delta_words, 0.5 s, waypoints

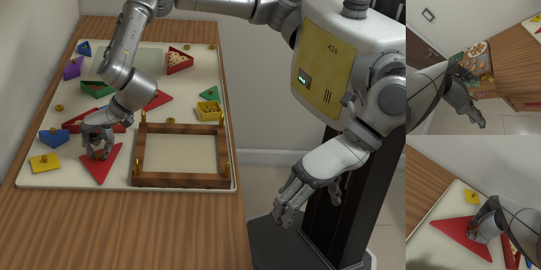R -230 779 1010, 0 100 0, -99 0 12, 3, tips 16 36 134, 17 63 136, 7 47 80, -11 43 72. L 220 577 629, 0 100 0, 90 0 43, 104, tips 9 10 133, 25 -112 135, 6 -113 135, -11 -113 131. Base. Camera 810, 3 57 82, 100 -6 0

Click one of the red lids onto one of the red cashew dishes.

R up 13 away 1 close 3t501514495i502487495m500500495r500500495 L right 0 tipaway 0 B500500500
